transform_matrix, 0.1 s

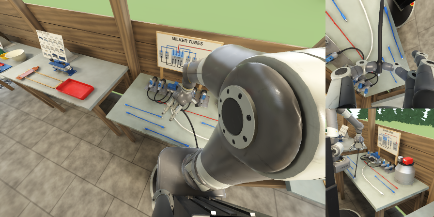R 408 67 289, 3 8 -100, -65 76 4, 10, tips 0 -19 157, 30 95 176, 0 15 159, -30 106 172. Base. Head 2 56. Camera 10 160 863, 56 2 -83, 3 -100 0
matrix: -0.763 -0.646 0.030 0.408 -0.642 0.762 0.082 0.067 -0.076 0.043 -0.996 0.289; gripper: 0.010; thumb: 0.000 -0.019 0.157; index: 0.030 0.095 0.176; middle: 0.000 0.015 0.159; ring: -0.030 0.106 0.172
base: 0.000 0.000 0.000
head: 0.035 0.978

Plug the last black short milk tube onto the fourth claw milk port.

matrix: -0.937 -0.346 0.051 0.437 -0.335 0.930 0.154 0.075 -0.101 0.127 -0.987 0.312; gripper: 0.000; thumb: 0.000 -0.002 0.147; index: 0.030 0.094 0.176; middle: 0.000 -0.013 0.141; ring: -0.030 0.109 0.169
head: 0.035 0.976
